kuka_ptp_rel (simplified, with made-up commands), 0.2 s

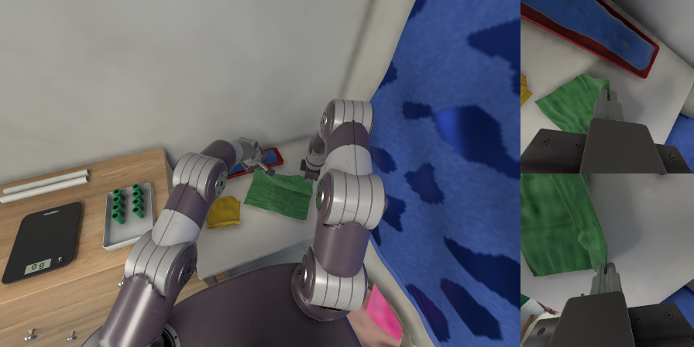R joints 29 36 30 86 1 19 -87, 453 -402 93, 14 -7 -99, 84 -52 16, 3. L joints -39 72 -11 68 -1 25 55, 559 -215 131, 35 -28 -89, 20 -91 36, 2. Torso joints 731. Base. Head -20 52. Camera 14 -28 823, 58 -21 -79, -34 -94 0

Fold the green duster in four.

R: PTP_REL {A1 0.10, A2 0.99, A3 -0.31, A4 -1.05, A5 0.04, A6 0.36, A7 -0.13}
R: GRIP(2.1)
L: PTP_REL {A1 0.06, A2 2.16, A3 -0.17, A4 -2.71, A5 -0.22, A6 -0.64, A7 0.09}
L: GRIP(0.0)
